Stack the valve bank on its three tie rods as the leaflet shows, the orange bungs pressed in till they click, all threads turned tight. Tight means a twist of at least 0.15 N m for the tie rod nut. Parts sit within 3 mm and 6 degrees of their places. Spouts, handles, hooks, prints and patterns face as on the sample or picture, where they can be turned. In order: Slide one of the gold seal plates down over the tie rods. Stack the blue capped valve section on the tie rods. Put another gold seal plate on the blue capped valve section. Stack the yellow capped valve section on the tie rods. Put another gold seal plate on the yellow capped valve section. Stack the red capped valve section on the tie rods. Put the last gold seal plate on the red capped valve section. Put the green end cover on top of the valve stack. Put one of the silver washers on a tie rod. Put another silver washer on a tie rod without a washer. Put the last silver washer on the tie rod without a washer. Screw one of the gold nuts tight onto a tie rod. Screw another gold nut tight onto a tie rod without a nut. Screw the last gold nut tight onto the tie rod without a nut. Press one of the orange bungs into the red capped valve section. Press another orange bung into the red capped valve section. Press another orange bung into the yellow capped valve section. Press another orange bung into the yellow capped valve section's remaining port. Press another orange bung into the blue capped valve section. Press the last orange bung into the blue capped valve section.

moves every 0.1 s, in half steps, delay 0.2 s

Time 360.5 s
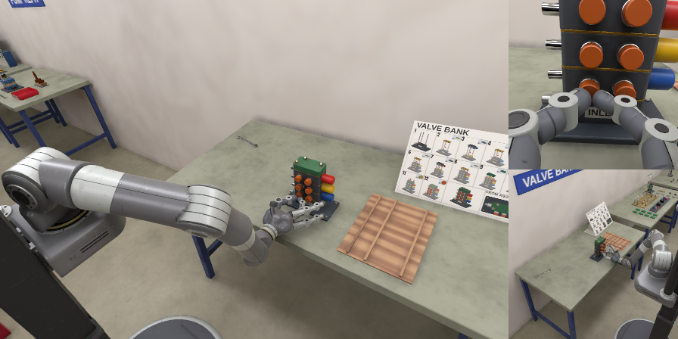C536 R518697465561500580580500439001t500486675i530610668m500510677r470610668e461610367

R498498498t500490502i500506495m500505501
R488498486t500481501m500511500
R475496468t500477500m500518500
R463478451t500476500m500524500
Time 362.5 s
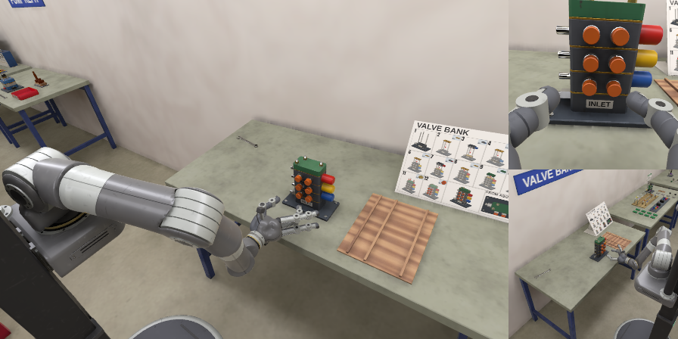C536 R507690451561500579579500439070t500453676i530624657m500546678r470623658e459601354

done
